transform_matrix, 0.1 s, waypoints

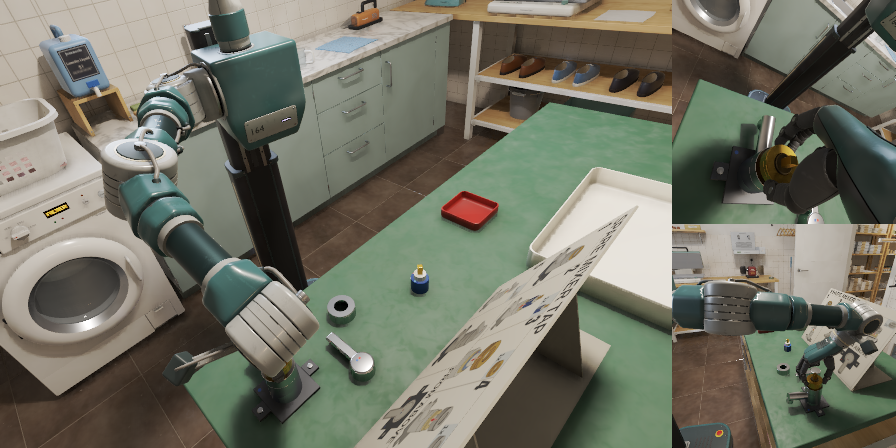R 587 -241 91, -1 0 -100, -99 16 1, 39, tips 16 20 124, 25 73 125, 6 75 125, -10 41 58, -21 41 52. Camera 955 -288 602, -70 36 -62, 53 84 -12
matrix: -0.163 -0.987 -0.007 0.587 -0.987 0.163 0.001 -0.241 0.000 0.007 -1.000 0.091; gripper: 0.039; thumb: 0.016 0.020 0.124; index: 0.025 0.073 0.125; middle: 0.006 0.075 0.125; ring: -0.010 0.041 0.058; little: -0.021 0.041 0.052

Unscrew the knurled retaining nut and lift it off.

matrix: 0.690 -0.724 -0.007 0.587 -0.724 -0.690 -0.010 -0.239 0.003 0.012 -1.000 0.094; gripper: 0.025; thumb: 0.017 0.049 0.116; index: 0.022 0.058 0.121; middle: 0.005 0.057 0.119; ring: -0.010 0.041 0.056
